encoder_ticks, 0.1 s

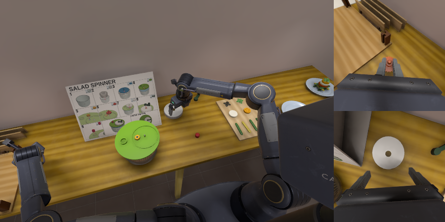R joints 2 67 51 66 111 -76 31, 605 -6 81, 16 5 -99, 35 -94 1, 110. L joints 77 58 69 59 88 -42 31, 523 757 89, 51 49 -71, 69 -73 0, 18. Torso joints 523. Base. Camera -1 212 840, 62 -15 -77, -26 -97 -2
2074,2806,2629,2798,3312,1188,2403,110,2930,2704,2835,2721,3046,1574,2403,18,523,0,0,2048

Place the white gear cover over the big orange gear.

2074,2806,2629,2797,3312,1189,2403,110,2990,2651,2888,2831,3092,1565,2367,14,523,0,0,2048
